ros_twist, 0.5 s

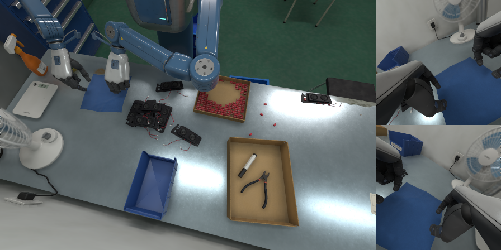R 542 -324 62, -3 17 -98, 99 12 -1, 22, tips 22 36 176, 21 97 178, 9 62 105, -14 57 94, -30 56 85. L 519 -138 61, 0 -18 -98, -99 -11 2, 22, tips 21 -36 177, 21 -97 178, 9 -62 106, -14 -57 94, -30 -55 85. Camera 964 366 830, -36 -10 -93, -22 98 -2

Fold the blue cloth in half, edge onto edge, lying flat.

right_twist: {linear: {x: 0.002, y: -0.003, z: -0.072}, angular: {x: 0.00, y: 0.00, z: 0.00}}
right_gripper: {position: 0.022}
right_thumb: {thumb_x: 0.000, thumb_y: 0.000, thumb_z: 0.000}
right_index: {index_x: 0.000, index_y: 0.000, index_z: 0.000}
right_middle: {middle_x: 0.000, middle_y: 0.000, middle_z: 0.000}
right_ring: {ring_x: 0.000, ring_y: 0.000, ring_z: 0.000}
right_little: {little_x: 0.000, little_y: 0.000, little_z: 0.000}
left_twist: {linear: {x: 0.005, y: -0.003, z: -0.071}, angular: {x: 0.00, y: 0.00, z: 0.00}}
left_gripper: {position: 0.022}
left_thumb: {thumb_x: 0.000, thumb_y: 0.000, thumb_z: 0.000}
left_index: {index_x: 0.000, index_y: 0.000, index_z: 0.000}
left_middle: {middle_x: 0.000, middle_y: 0.000, middle_z: 0.000}
left_ring: {ring_x: 0.000, ring_y: 0.000, ring_z: 0.000}
left_little: {little_x: 0.000, little_y: 0.000, little_z: 0.000}
